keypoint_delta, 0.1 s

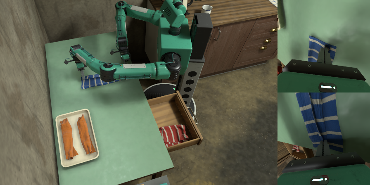R -64 1308 1201, 14 87 -47, -26 49 83, 2. L -381 1308 1110, 16 87 -46, -25 49 84, 2. Base. Camera 2139, 2 80 60, 100 -2 0

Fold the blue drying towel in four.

R495509519501498497504495489 L495509518503494489501497497 B500500500
